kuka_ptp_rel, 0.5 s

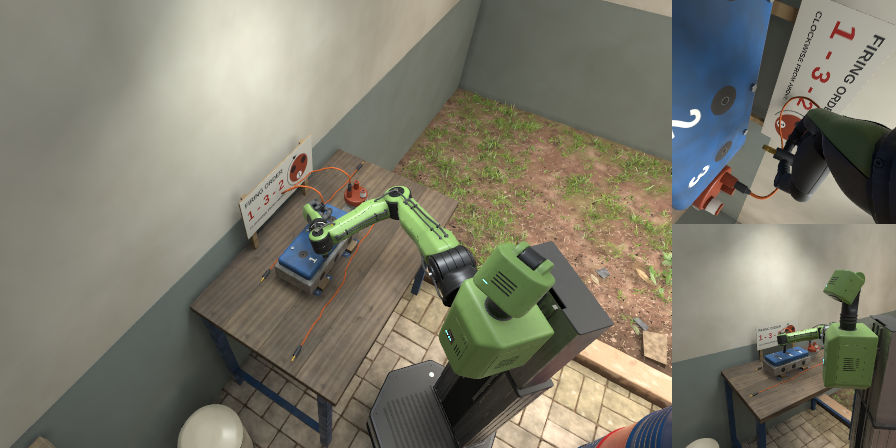R joints -12 74 106 -112 18, 293 -647 216, -71 -66 -24, 69 -72 -9, 2, tips 17 34 106, 18 57 107, 6 45 64, -10 43 56. Torso joints 684. Base. Camera 551 335 1389, -18 -59 -78, -96 28 1

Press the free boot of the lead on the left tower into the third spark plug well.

PTP_REL {A1 -16.02, A2 4.67, A3 1.79, A4 1.87, A5 16.43}
GRIP(0.0)
